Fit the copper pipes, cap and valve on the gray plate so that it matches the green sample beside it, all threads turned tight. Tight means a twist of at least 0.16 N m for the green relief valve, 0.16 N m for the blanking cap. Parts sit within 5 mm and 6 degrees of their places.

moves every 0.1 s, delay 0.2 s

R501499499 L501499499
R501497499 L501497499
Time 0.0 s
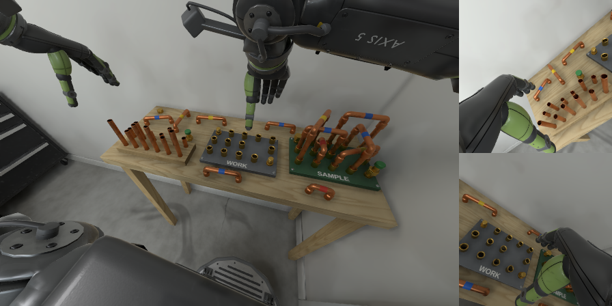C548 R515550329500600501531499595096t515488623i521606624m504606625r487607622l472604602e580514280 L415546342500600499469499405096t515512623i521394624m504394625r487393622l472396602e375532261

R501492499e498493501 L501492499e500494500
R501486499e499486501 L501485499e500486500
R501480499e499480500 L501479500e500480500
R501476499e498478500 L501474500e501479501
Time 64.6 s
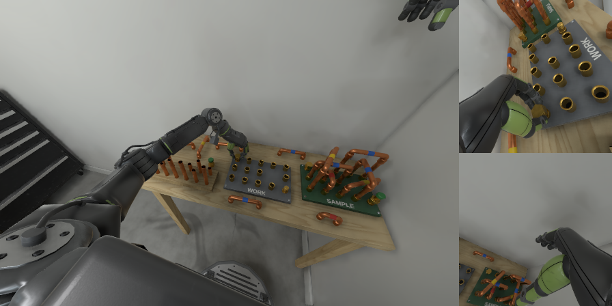C548 R584509339500600500534500594096t515488623i521606624m504606625r487607622l472604602e600506260 L509632364500600499400500503020t520472625i524436625m506436626r490457556l478458551e431591317

L498481498t495509500i500493501m500491500r500502506l501502505
L489478497t496505500m500495500r500500505l500502504
L477481495500499500500t498501500i500499500r500501503l501502504
L463487493500498500500r500500502l501502503
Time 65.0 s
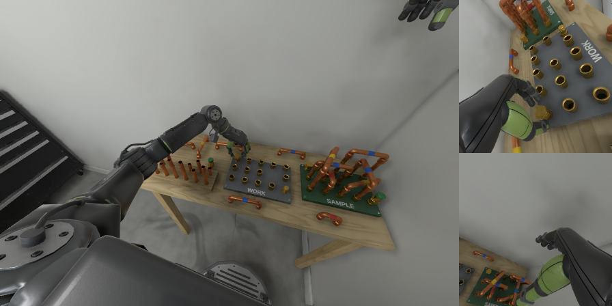C548 R584509339500600500534500594096t515488623i521606624m504606625r487607622l472604602e600506260 L508629364500600499400500504037t517479625i524428625m506427626r490459558l478459552e430590317

L453494492t500499500l501501503
L452501492500499500500r500500502
L457506493500498500500r500500502
L469510494r500500502l500500501
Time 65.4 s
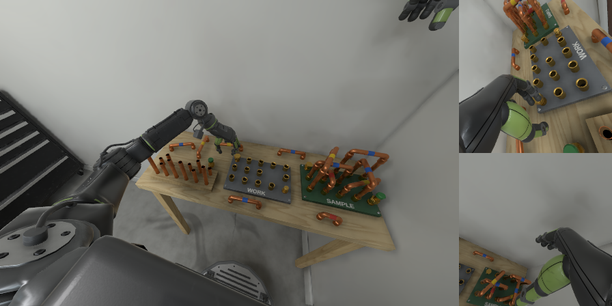C548 R584509339500600500534500594096t515488623i521606624m504606625r487607622l472604602e600506260 L491623361500600500400500502039t515480625i524427625m506426626r490459563l479462558e413588311

L482512496r500500502
L493509498l500499501
L498503499
hold
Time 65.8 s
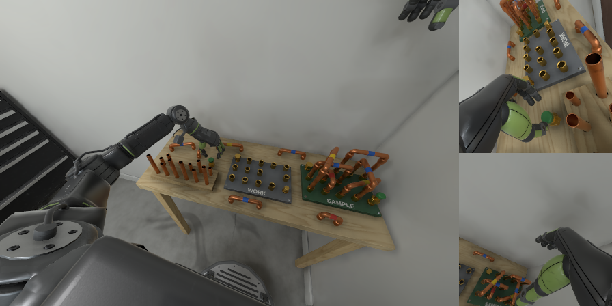C548 R584509339500600500534500594096t515488623i521606624m504606625r487607622l472604602e600506260 L479628359500600500400500500038t515480625i524427625m506426626r490459565l479462559e407588306

hold
hold
hold
hold
L501498499
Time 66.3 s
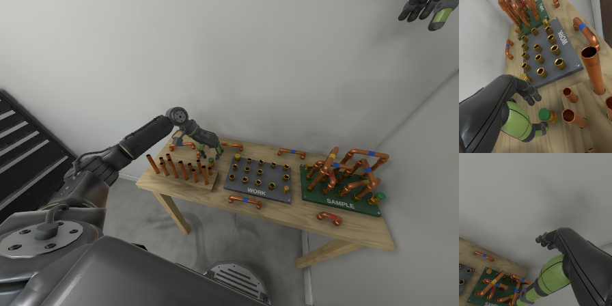C548 R584509339500600500534500594096t515488623i521606624m504606625r487607622l472604602e600506260 L479628359500600499400500500038t515480625i524427625m506426626r490459566l479461559e407588306

hold
L501498498
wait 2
L499506499t500494500i500505500m501506500
L499513499499499500500
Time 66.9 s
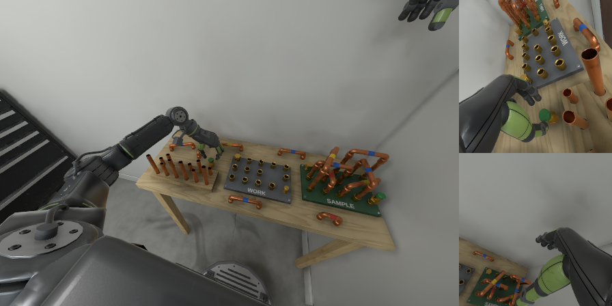C548 R584509339500600500534500594096t515488623i521606624m504606625r487607622l472604602e600506260 L479628359500600499400500500038t515480625i524427625m506426626r490459566l479461559e407588306

L500512498t500494500i500505500m500506500
L500507499t500495500i500505500m500506500
L500503499t499495500i500505500m500506500
Lt499500499i500505500m500506499
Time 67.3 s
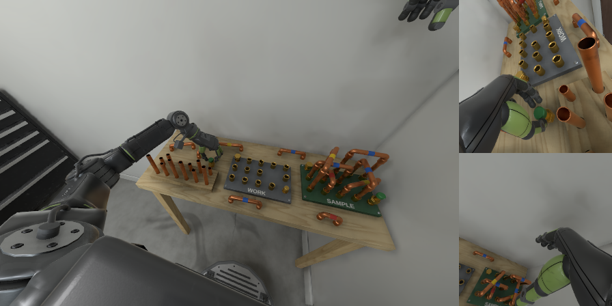C548 R584509339500600500534500594096t515488623i521606624m504606625r487607622l472604602e600506260 L479633359500600498400500499026t516474625i524432625m506433626r490459566l479461559e407589306

Li500505500m500501499
Li500505500
Li499505500
Lt501497500i499501500m500502500
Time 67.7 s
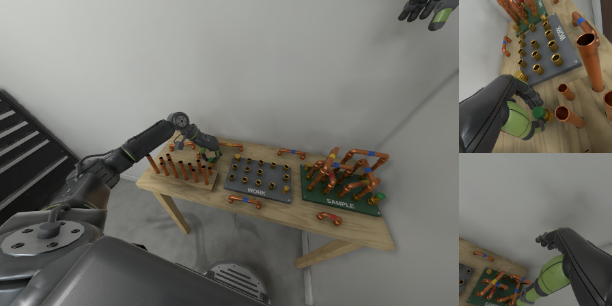C548 R584509339500600500534500594096t515488623i521606624m504606625r487607622l472604602e600506260 L479633359500600498400500499021t515474624i524439626m506437625r490459566l479461559e407590305

Lt501491499i499502499m500504499r500500498l500500499
Lt501490498r500500497l500500497
Li499503499l501500497
Lt501491497i499505498m499504498r499500497
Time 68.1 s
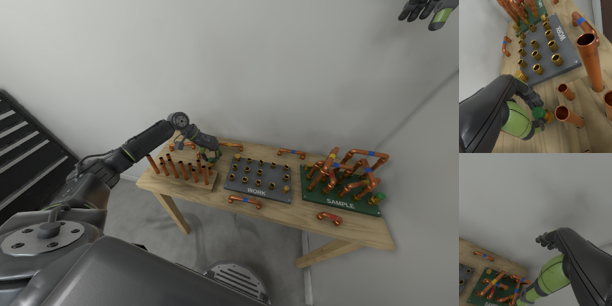C548 R584509339500600500534500594096t515488623i521606624m504606625r487607622l472604602e600506260 L479633359500600498400500499019t515473624i524440626m507438625r490459564l479461559e407590306

Lt501489497i499506498m499506498r499500497l501499498
Ll500500498
L501497499r500499497l500500498
L503489497500499500500l500500498
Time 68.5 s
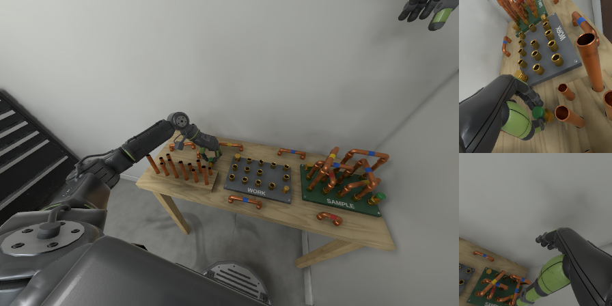C548 R584509339500600500534500594096t515488623i521606624m504606625r487607622l472604602e600506260 L479633359500600498400500499018t515472624i524440625m506438625r490459561l479460555e407590305

L507480495500497500500
L519476490501493500500t500489498r500499497l500499498
L532476484500488500500
L540479480500485500500t500487497i499507498m500506498e509499507
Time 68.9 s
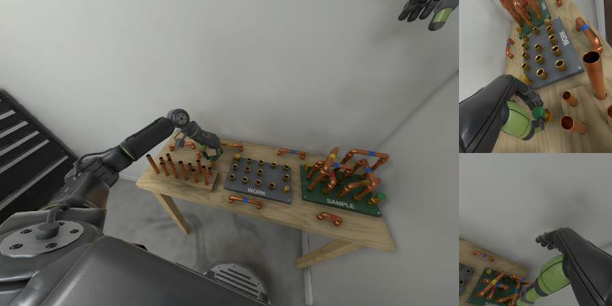C548 R584509339500600500534500594096t515488623i521606624m504606625r487607622l472604602e600506260 L481628358500600499400500495018t515472624i524440625m506439625r490459558l479460553e407589306

L543483479500483500500t501485496m500507497r500499499l500499499
L545485478500482499500t501484495i499508497m500508496
L544487478500482499500
L544489479500483500500
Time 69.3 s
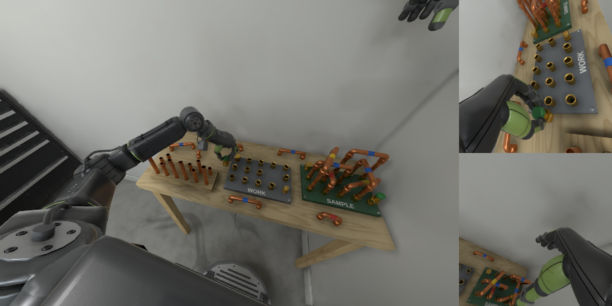C548 R584509339500600500534500594096t515488623i521606624m504606625r487607622l472604602e600506260 L501620349500600499405500469017t514472624i524440625m506439625r490457556l478459551e413589310

L544491478500483500500m500508497
L544492478500482499500
L543493479500482499500
L543494479500483500500
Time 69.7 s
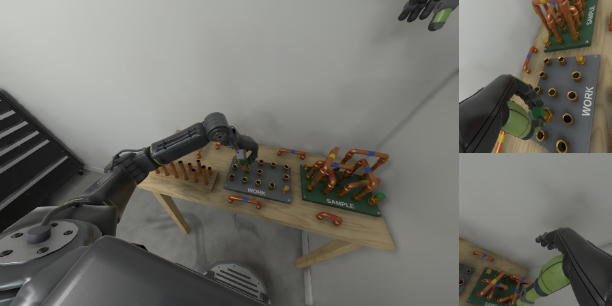C548 R584509339500600500534500594096t515488623i521606624m504606625r487607622l472604602e600506260 L518616341500600499414500449017t514472624i524441625m506439625r490457556l478458551e424592314

L543496478500483500500
L543498478500482500500
L543500479500483500500
L539504481500484500500
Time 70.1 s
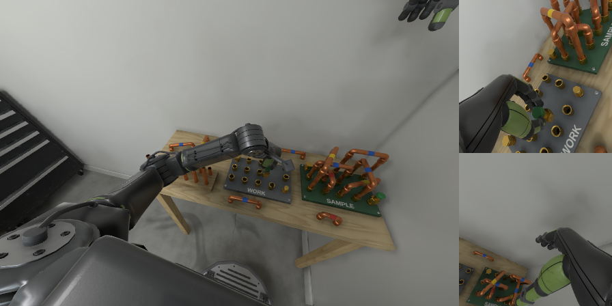C548 R584509339500600500534500594096t515488623i521606624m504606625r487607622l472604602e600506260 L540614331500600499433500425017t514472624i524441625m506438625r490457556l478458551e452597316

L533508483500486500500
L522511488500491499500
L510512494500496499500e510502495
L502507498
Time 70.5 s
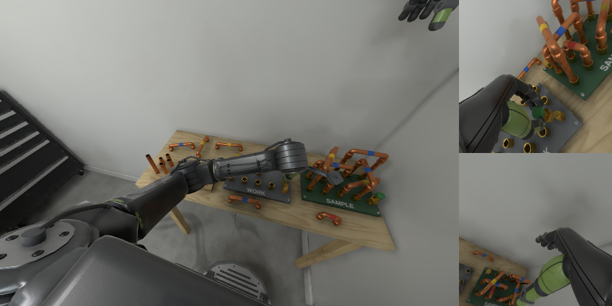C548 R584509339500600500534500594096t515488623i521606624m504606625r487607622l472604602e599506260 L554618324501600499450500414017t514472624i524441625m506438625r490457556l478458551e470598312

Lt503484496
L498499499500500500500
hold
L499499499
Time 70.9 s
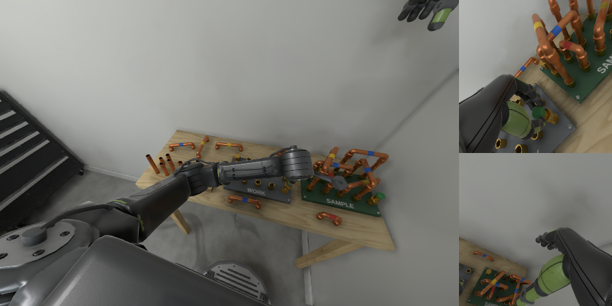C548 R584509339500600500534500594096t515488623i521606624m504606625r487607622l472604602e600506260 L555620324501600499451500413017t515472624i524441625m506439625r490457556l478458551e471598311

L499500500500499501500
L498502501499499502500
L498502501
L499503500
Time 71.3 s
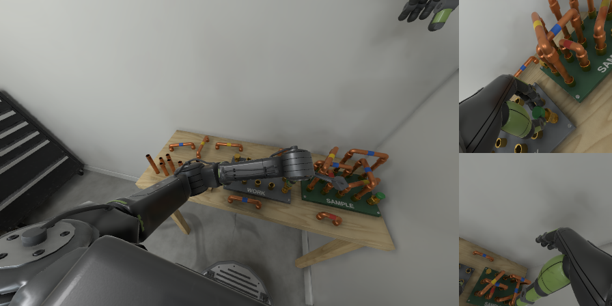C548 R584509339500600500534500594096t515488623i521606624m504606625r487607622l472604602e600506260 L555621324499600498451498413017t515472624i524441625m506439625r490457556l478458551e471598311

L499504499
L499503499
L499503500
L499504500
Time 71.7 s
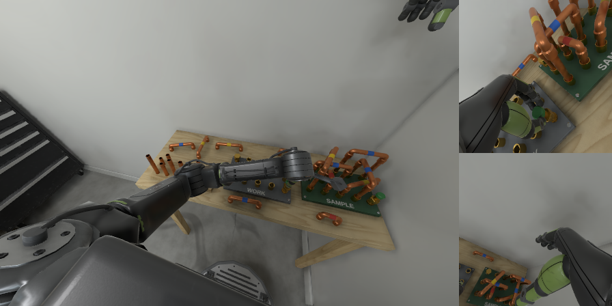C548 R584509339500600500534500594096t515488623i521606624m504606625r487607622l472604602e600506260 L555623324499600498451498413017t515472624i524440625m506439625r490457556l478458551e471599311

hold
L499499499
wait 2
L498499499t501483495i498507498
hold
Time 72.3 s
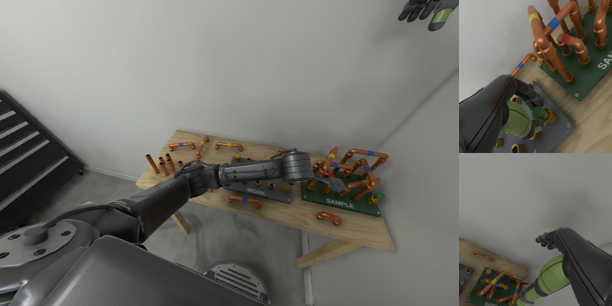C548 R584509339500600500534500594096t515488623i521606624m504606625r487607622l472604602e600506260 L555624324499600498451498413017t515472624i524440625m506439625r490457556l478458551e471599311

hold
L498499500500503500500
L498499499500521500500t502476491i498511496m499512494
L498498499500541500500t502471489i498514495m499514494
L497498499500549499500t502470488i498515494m499516493
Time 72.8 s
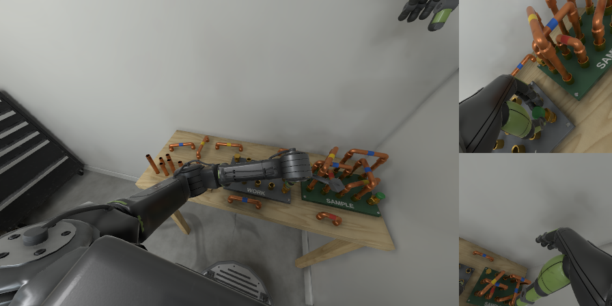C548 R584509339500600500534500594096t515488623i521606624m504606625r487607622l472604602e600506260 L555624324499600498446498416017t515472624i523440625m506439625r490457556l478458551e470599311

L497498500500551499500
L497498500499550499500
L497498500499550499500
L498498500500550499500
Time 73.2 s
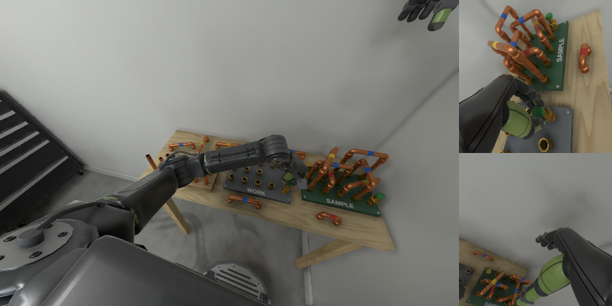C548 R584509339500600500534500594096t515488623i521606624m504606625r487607622l472604602e600506260 L555624324498600499404498473015t516470624i525441625m505439625r490457556l478458551e459595316

L498498500500550499500
L498498501500551499500
L499498501500552500500
L499498500500552500500
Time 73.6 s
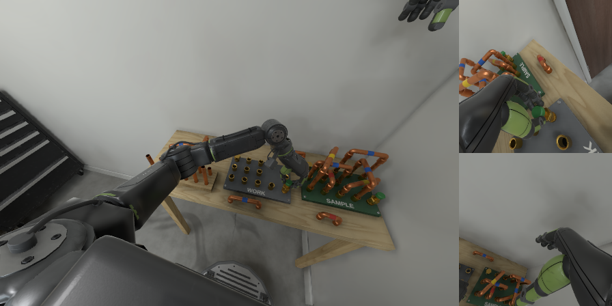C548 R584509339500600500534500594096t515488623i521606624m504606625r487607622l472604602e600506260 L555624324499600499411499546015t516470624i525441625m505439625r490457556l478458551e462589319

L499498499499551500500e551465492
L499498499499546500500e549459489
L499499500500541500500e550461481
L499498500501534499500
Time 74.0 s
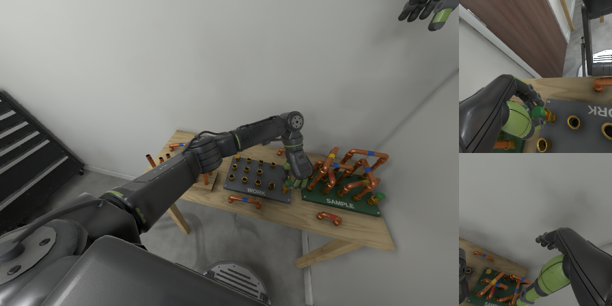C548 R584509339500600500534500594096t515488623i521606624m504606625r487607622l472604602e600506260 L555624324499600499475501597015t516470624i525441625m505439625r490457556l478458551e486574317

L499498500501520499500t500471489
L499498499
hold
hold
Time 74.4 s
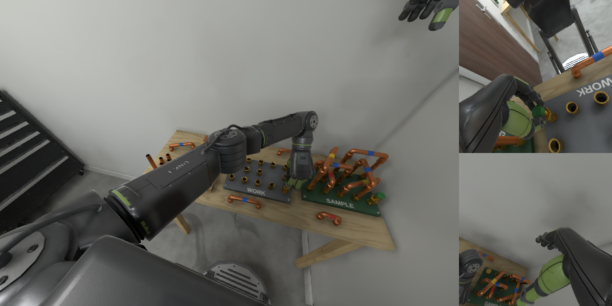C548 R584509339500600500534499594096t515488623i521606624m504606625r487607622l472604602e600506260 L555624325500600499507501600015t516470624i525441625m505439625r490457556l478458551e497567311

L498499499500500500500
hold
hold
hold
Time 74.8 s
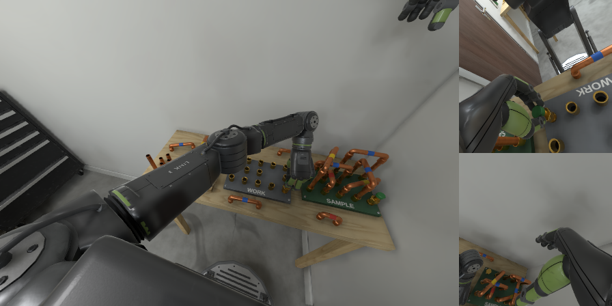C548 R584509339500600500534500594096t515488623i521606624m504606625r487607622l472604602e600506260 L555624324500600499507501600015t515470624i525441625m505439625r490457556l478458551e498567311

L499498499t500477492i497512496m500514494
L500498499501500500500t500491498i499505499m500505498
Lt500501500i500499500m500499500
L500498499501497500500t500503500i500497500m500497500
L500499500501484500500t499505500i500496500m500496500e479503514
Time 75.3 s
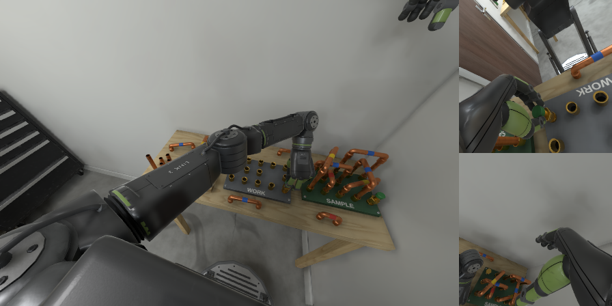C548 R584509339500600500534500594096t515488623i521606624m504606625r487607622l472604602e600506260 L555624324500600499507501600016t515470624i525440626m505439625r490457556l478458551e498567311

L499499499500469500500t499507500i500492500m501493500r500502503l500500502
L497499499500461500500t500504500i499492499r500502506l500501503e449512526
L497498498500453500500t500501500i498495499m501497500r500502506l501502506
L497498498500448500500i498499500r500500502l501501504
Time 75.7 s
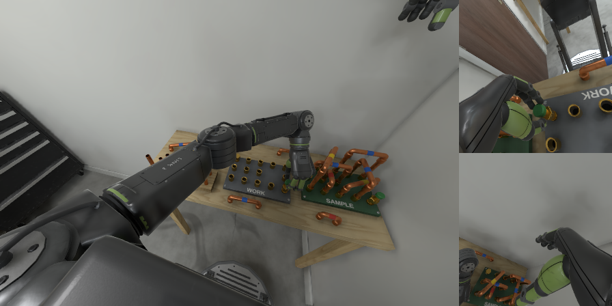C548 R584509339500600500534500594096t515488623i521606624m504606625r487607622l472604602e599506260 L555624325499600500476500597029t515476624i526432626m505432626r490459558l478459552e483570319

L498498498500449499500r500500502l500500503
L499498498500452499500r500500502l500500502e458500509
L500499498500456499500
L500499499500459499500r500500502
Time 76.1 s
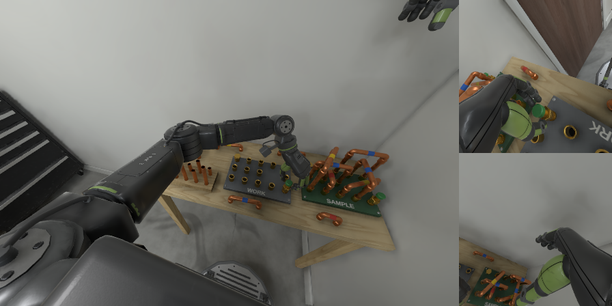C548 R584509339500600500534500594096t515488623i521606624m504606625r487607622l472604602e600506260 L555624324498600500421499562032t515477624i524430625m506430626r490459562l478460557e466573324

L499499499499461499500r500500502l500500501e486502501
L498499499499461499500r500500502
L499499499500460500500
L499499500501457500500l501501501
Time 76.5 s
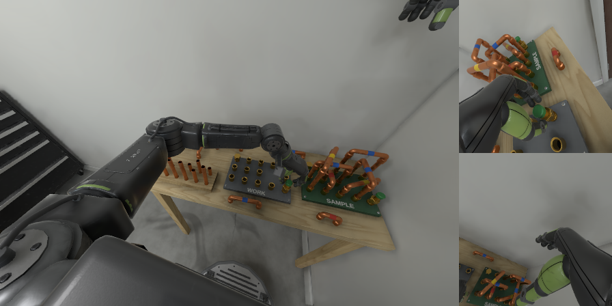C548 R584509339500600500534500594096t515488623i521606624m504606625r487607622l472604602e600506260 L555624324499600499400499496031t515476624i523430625m506430626r490460565l478460559e455572326

L500499500500452500500
L501499499500448500500
L500499499501447500500
L499499499501455500500
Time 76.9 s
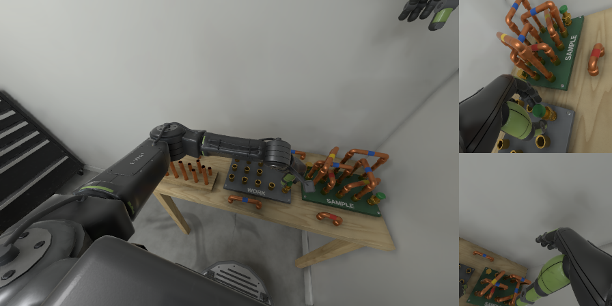C548 R584509339500600500534500594096t515488623i521606624m504606625r487607622l472604602e600506260 L555624324499600499425499434031t515476624i523430625m506430626r490460566l479461560e463577324

L499498500500475500500
L499499500500492501500
hold
L498499499
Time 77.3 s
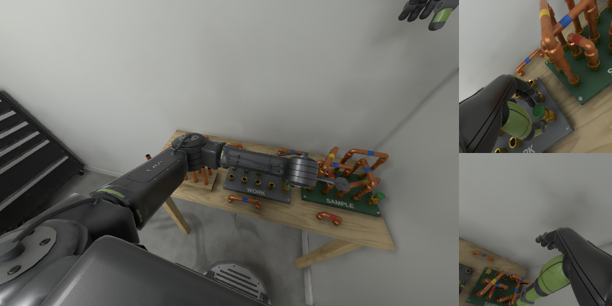C548 R584509339500600500534500594096t515488623i521606624m504606625r487607622l472604602e599506260 L555624324500600499466500406031t515476624i523430625m506430626r490460566l479461560e471580321

Lt500495500i500505500m500506500
L499499499
Li500505500m500506500
Lt500496500i500505500m500506500
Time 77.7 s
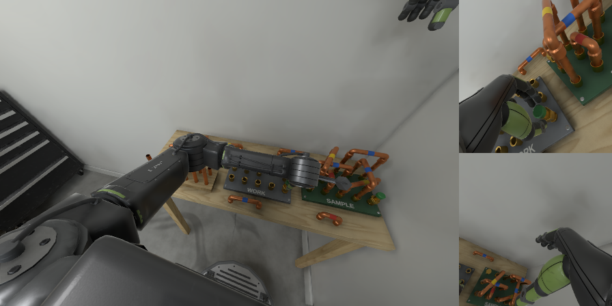C548 R584509339500600500534500594096t515488623i521606624m504606625r487607622l472604602e600506260 L555624324499600500468499405029t515475624i523431625m506432626r490460566l479461560e472580321

Lt500496500i500505500m500506500
Lt500501500i500506500m500501499
Lt500491497i499504498m500505497r500500499l500500499
Lt502478493i498509496m500510495r500500497l500500497
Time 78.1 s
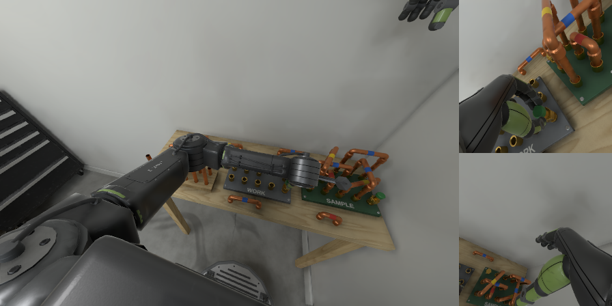C548 R584509339500600500534500594096t515488623i521606624m504606625r487607622l472604602e600506260 L555624324499600500467499405019t515472625i524438626m506438626r490460566l479461560e472580321

L498500498500508500500t502474491i498511496m500512495l501500497
L498499499500530500500t502478493i499510497m500510496r500500497e475492510
L499499499500548500500t502480493r500500497l501499497
L498499499499553500500t502477492i498512496m499512495
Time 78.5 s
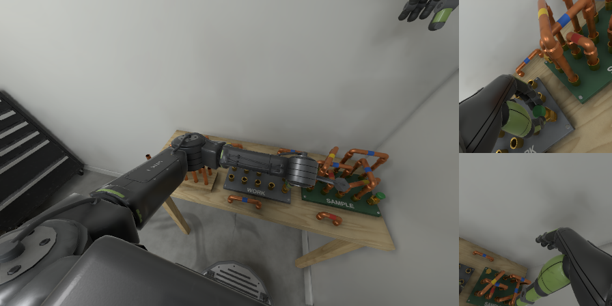C548 R584509339500600500534500594096t515488623i521606624m504606625r487607622l472604602e599506260 L554624324499600500457499410016t515470624i523438625m506439625r490460563l479461557e471580321

L498500499499551500500t502474490i498513495m499514494r500500497l500500498e472482509
L499500498499546499500t502472488i497515494m499515492r500500497l500500498e485470509
L499499498499540499500m499515493l500500498e494463508
L498499498500537500500r500499498l500499498e502472505
